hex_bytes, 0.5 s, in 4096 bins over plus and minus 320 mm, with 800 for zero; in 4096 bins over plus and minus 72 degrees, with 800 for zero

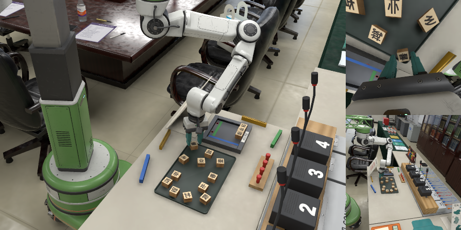R 117 999 1130, -1 100 0, -96 0 -26, 39. Base. Camera 1042, 2 61 80, 100 -3 0

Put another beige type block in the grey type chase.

8017FD841800800800C1A800800800
